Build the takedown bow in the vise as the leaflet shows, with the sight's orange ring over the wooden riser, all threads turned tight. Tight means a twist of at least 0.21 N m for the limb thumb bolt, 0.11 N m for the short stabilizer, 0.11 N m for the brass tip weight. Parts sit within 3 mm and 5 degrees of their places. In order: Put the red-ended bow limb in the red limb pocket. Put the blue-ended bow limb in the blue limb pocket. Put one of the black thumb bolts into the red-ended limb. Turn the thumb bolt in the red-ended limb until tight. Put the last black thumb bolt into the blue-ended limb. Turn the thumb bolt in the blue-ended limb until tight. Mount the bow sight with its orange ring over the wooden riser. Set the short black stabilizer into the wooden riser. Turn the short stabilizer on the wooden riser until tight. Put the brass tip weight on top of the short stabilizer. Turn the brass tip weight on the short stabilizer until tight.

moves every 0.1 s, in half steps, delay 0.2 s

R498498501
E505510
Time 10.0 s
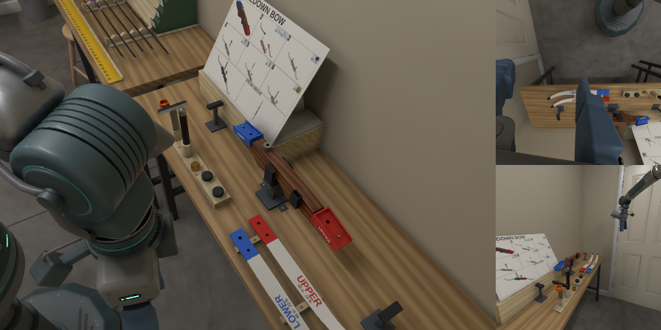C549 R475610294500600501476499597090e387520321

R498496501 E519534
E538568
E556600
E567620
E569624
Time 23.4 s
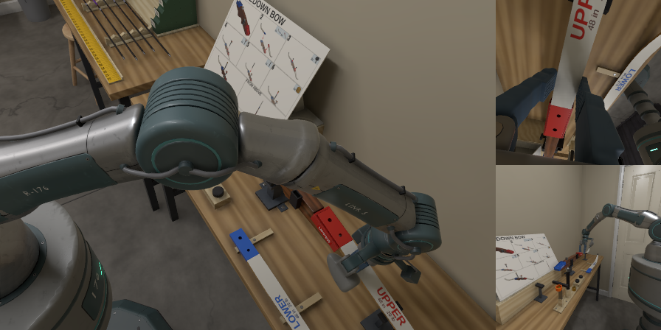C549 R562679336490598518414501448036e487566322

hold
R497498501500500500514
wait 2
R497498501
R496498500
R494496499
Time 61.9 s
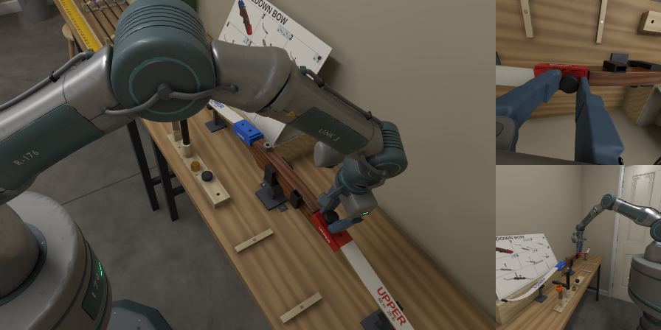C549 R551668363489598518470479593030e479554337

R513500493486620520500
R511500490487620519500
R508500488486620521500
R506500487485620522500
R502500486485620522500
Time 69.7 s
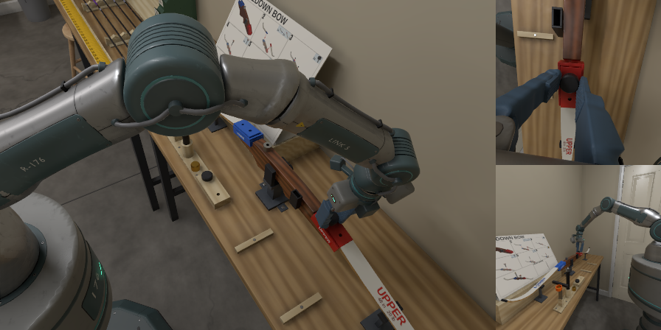C549 R556669360489598519597506523030e481557335

R491500488487620522500
R488500490486620522500
R487498493488620523500
R488498496491594518500
R492498498496548509500
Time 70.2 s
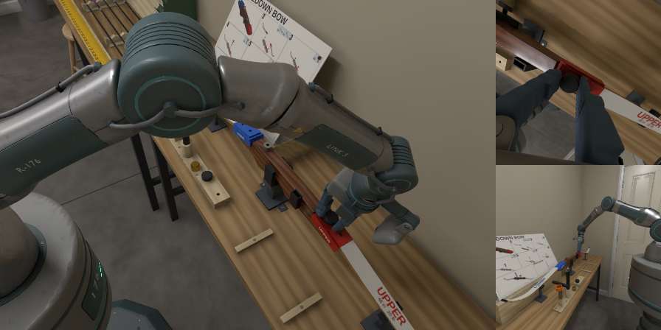C549 R555670357490598519561521424030e481556333

hold
hold
R500498502500500500515
hold
hold
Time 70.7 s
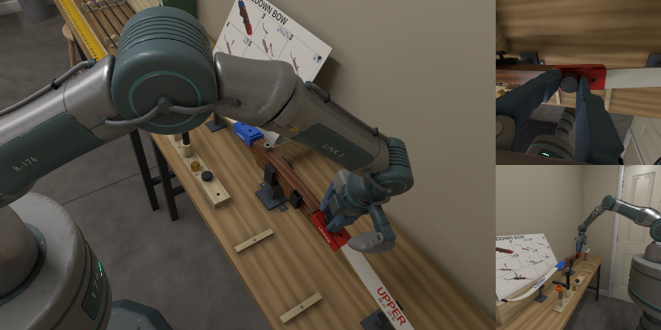C549 R553670356490598518522520405030e480555333

hold
R498498501
hold
R498498501502492499500
R504498501506454493500
R512500501509414484500
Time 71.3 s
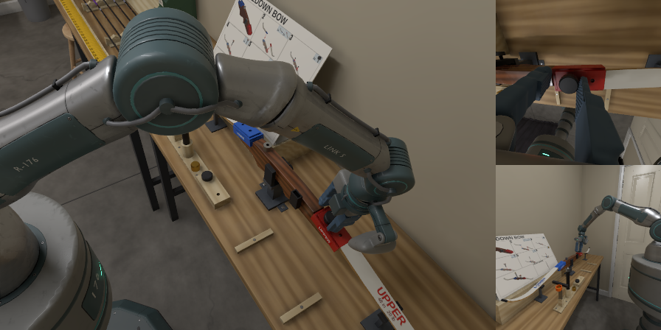C549 R554670356490598518522520405045e480555333

R515500506513394479500
R512498510513390480500
R509494514512388478500
R504494519512388479500
R500494520513390479500
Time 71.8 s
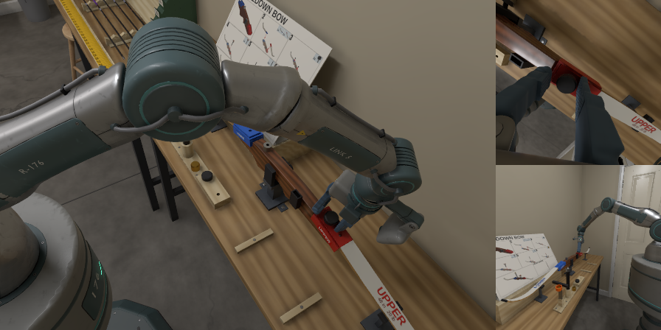C549 R557670357489598519581520445045e482558333

R498494519512390479500
R494492518512390478500
R490492518513390478500
R484494515514390480500
R482494511513388480500
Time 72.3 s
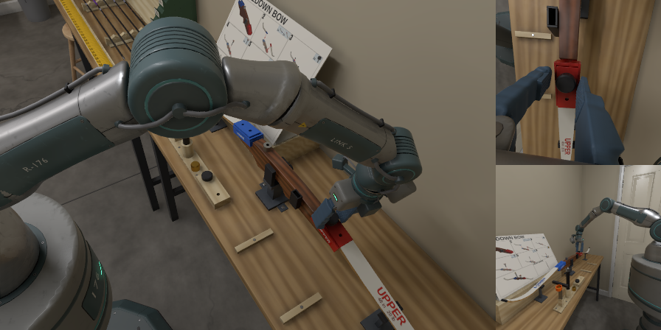C549 R557669362489598518591502542045e482558336

R480494507511388479500
R480492504512390480500
R479494500513390479500
R480496496512388481500
R479496494512388479500
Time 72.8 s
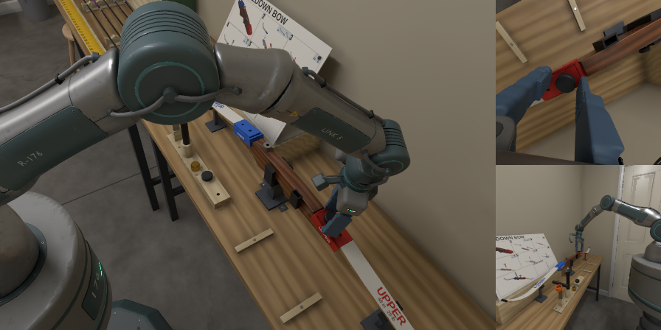C549 R554668365490598518522484596045e479555337

R482498490513396481500
R490498490507434488500
R499500492503476497460
R501500496500496500460
R501498499500500500460
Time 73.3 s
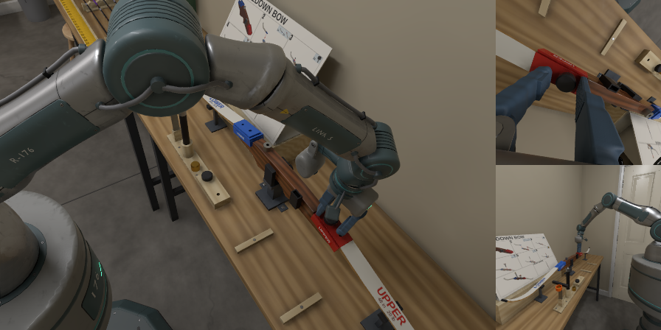C549 R549668363490598519429480568045e478551336

R500496500500502500460
hold
hold
R497496503497508500500
R501494504493544507500
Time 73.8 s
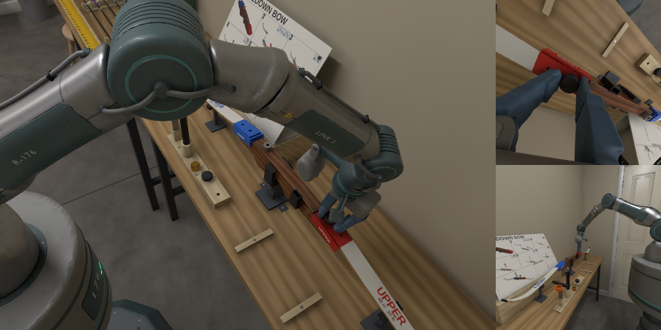C549 R550668362489598519429479567030e478552336

R507494507490584515500
R509496508488608518500
R511496504488612518500
R512496502488612519500
R512496499486612521500
